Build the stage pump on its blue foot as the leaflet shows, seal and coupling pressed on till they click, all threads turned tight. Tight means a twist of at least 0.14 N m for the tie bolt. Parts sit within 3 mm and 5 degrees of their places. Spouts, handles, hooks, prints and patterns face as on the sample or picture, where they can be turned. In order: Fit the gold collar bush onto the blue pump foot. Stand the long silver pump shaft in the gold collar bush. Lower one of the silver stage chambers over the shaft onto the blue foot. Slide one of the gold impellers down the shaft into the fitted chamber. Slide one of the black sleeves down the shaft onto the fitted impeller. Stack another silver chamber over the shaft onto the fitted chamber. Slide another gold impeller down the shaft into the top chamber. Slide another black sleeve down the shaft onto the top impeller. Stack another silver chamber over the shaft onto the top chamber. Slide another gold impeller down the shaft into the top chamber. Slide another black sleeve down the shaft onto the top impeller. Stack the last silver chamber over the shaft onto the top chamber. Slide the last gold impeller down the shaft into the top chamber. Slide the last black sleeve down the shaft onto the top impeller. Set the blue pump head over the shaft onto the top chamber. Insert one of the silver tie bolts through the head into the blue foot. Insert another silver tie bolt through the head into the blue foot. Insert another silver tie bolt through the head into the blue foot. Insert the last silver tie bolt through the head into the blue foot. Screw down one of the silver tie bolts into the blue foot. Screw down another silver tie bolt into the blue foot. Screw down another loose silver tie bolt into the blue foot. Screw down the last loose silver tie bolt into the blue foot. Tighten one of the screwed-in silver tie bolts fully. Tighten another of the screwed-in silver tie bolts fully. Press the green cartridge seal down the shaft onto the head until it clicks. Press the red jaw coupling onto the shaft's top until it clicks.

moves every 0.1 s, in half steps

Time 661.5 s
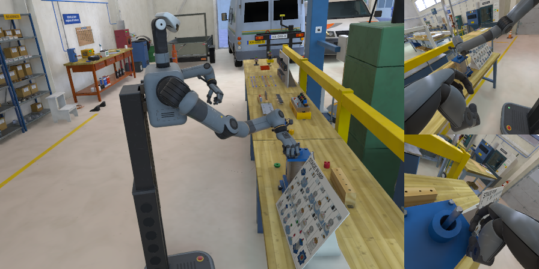C522 R599679588501600493531493405002t515533607i525558608m506544571r487540563e518621561 L506635698472590468424500566010t518472608i526435609m506456574r487460567e417594712

R491498495500474500500t500496500i500503500
R494498494501426498500t500495500i500504500e477552404
R499498495501402498500t500497500e474550374
R502500497500394500500t502501501i500500501m500500504r500500503
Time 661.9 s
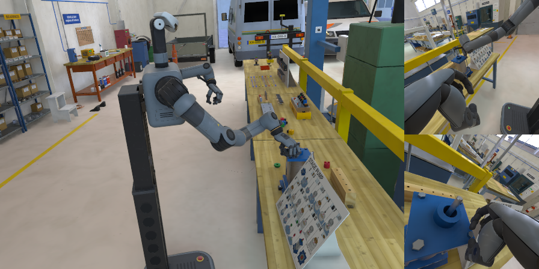C522 R598679587505600494574493433008t515528607i525562609m506544571r487540563e514629545 L506635697472590468425500566010t518472608i526435609m506456574r487460567e417594712

R505504499502394501500t502504501i499496501
R508504502502394501500i500495500m500500503r500500503e486496384
R504502505500426500500t501504500i500495500 L499502502
Rt501500500i500499499 L497500501
